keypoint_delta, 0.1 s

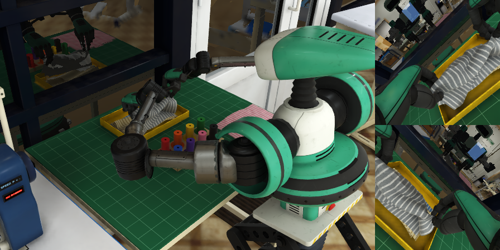R -36 861 1455, -12 99 12, -84 -16 51, 0, tips 14 41 123, 23 53 125, 6 53 124, -10 43 56, -22 42 51. L -154 870 1305, -12 99 12, 60 17 -78, 0, tips 16 -41 123, 24 -57 125, 5 -56 125, -10 -43 56, -22 -41 51. Base. Camera 1764, 2 57 82, 100 -4 0

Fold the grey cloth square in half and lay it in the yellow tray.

R501488499501501500501501500t503517493i499492497m500492496r500500500l500500500 L500497500499501500500501501t502482493i498510496m500510495r499500501l501501501 B500500500
